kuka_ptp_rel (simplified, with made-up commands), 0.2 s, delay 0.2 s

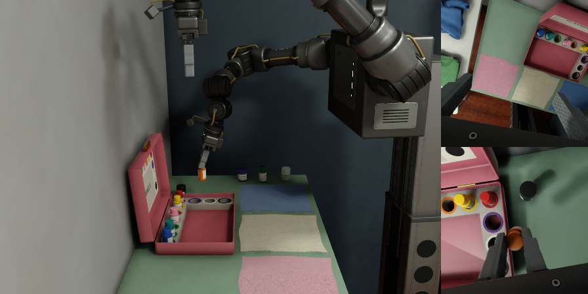R joints 83 35 -102 103 -67 -27 155, 564 -240 145, 34 0 -94, 0 -100 0, 21. L joints 139 7 -142 64 -81 61 128, 587 237 556, 0 0 -100, 0 -100 0, 110. Torso joints 878. Camera 575 1427 723, -5 -95 -30, -100 6 -2

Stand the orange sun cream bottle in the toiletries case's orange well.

R: PTP_REL {A1 -0.18, A2 -5.75, A3 0.89, A4 -6.27, A5 -0.69, A6 1.44, A7 -0.83}
R: GRIP(18.5)
L: PTP_REL {A1 -0.02, A2 -0.05, A3 -0.04, A4 -0.05, A5 0.01, A6 0.04, A7 -0.02}
